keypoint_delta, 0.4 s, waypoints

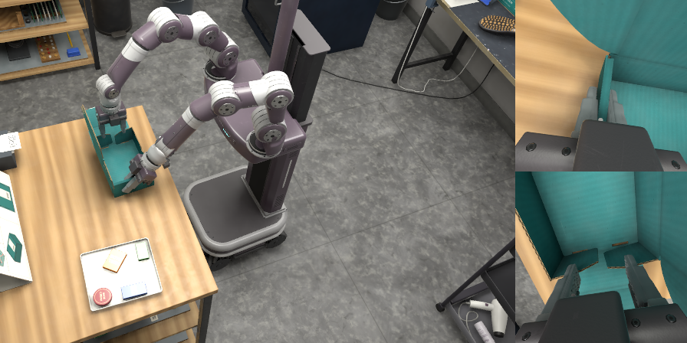R -327 1518 1216, -3 100 -2, -90 -3 -44, 62. L -254 1560 1009, -60 74 -30, -44 1 90, 13. Base. Camera 2400, 11 81 58, 99 -13 0

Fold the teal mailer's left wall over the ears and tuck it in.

R500506500506499504498500500 L500517500504500498499501506 B500500500
